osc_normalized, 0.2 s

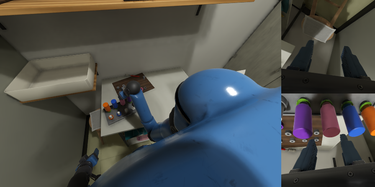R 492 -199 955, 55 9 -83, -11 99 3, 49. L 326 163 796, 56 -12 -82, 1 99 -14, 58. Base. Head -38 52. Camera 89 -46 1512, 48 -38 -79, -62 -78 0

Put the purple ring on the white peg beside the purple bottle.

[0.175, -0.226, -0.019, 0.047, 0.019, 0.071, -0.04, 0.000, 0.000, 0.000, 0.000, 0.000, 0.000, -0.23, 0.000, 0.000, 0.000, 0.000, 0.000]
